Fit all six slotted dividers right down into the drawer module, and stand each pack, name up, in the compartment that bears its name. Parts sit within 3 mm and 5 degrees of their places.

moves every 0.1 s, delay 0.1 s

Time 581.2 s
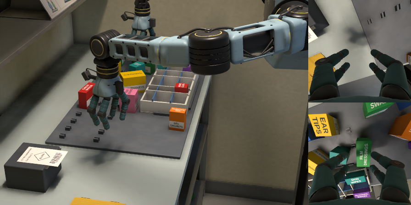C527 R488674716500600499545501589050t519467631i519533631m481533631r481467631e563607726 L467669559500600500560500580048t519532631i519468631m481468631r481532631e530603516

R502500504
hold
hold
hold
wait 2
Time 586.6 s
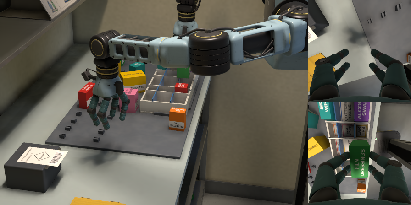C527 R526662661500600501598501481038t519473631i519527631m481527631r481473631e565604727 L467669559500600500560500580048t519532631i519468631m481468631r481532631e530603517

hold
hold
hold
R501503500
R501506500
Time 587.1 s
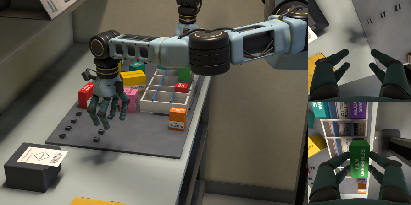C527 R527664660500600500598500479038t519473631i519527631m481527631r481473631e564605727 L467669559500600500560500580048t519532631i519468631m481468631r481532631e530603517

R501511500
R501515500
R500521500
R499526501
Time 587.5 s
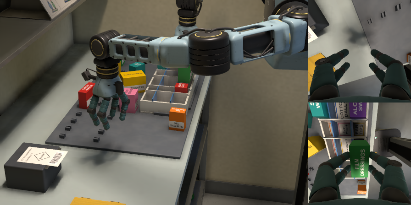C527 R526666660500600500598500479038t519473631i519527631m481527631r481473631e564606726 L467669559500600500560500580048t519532631i519468631m481468631r481532631e530603516

R499530500e496508496
R500531500500500499500
R501528500
R501524500
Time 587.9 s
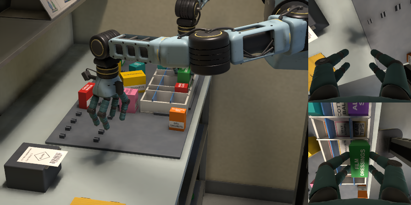C527 R526675660501600500598499479038t519473631i519527631m481527631r481473631e563608726 L467669559500600500560500580048t519532631i519468631m481468631r481532631e530603517

R501517499
R501512500
R501507500
hold
